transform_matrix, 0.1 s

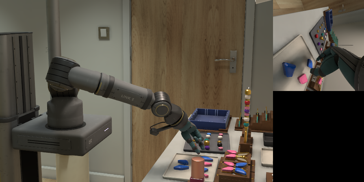R 560 -22 44, 55 -11 -83, 20 98 0, 18, tips 13 18 105, 13 61 105, 6 36 62. Base. Camera 717 -1261 466, -28 94 -18, 96 29 0
matrix: -0.811 0.201 0.549 0.560 0.166 0.980 -0.113 -0.022 -0.561 -0.001 -0.828 0.044; gripper: 0.018; thumb: 0.013 0.018 0.105; index: 0.013 0.061 0.105; middle: 0.006 0.036 0.062
base: 0.000 0.000 0.000

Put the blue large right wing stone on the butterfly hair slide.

matrix: -0.811 0.209 0.547 0.563 0.175 0.978 -0.114 -0.021 -0.559 0.003 -0.829 0.040; gripper: 0.019; thumb: 0.013 0.018 0.104
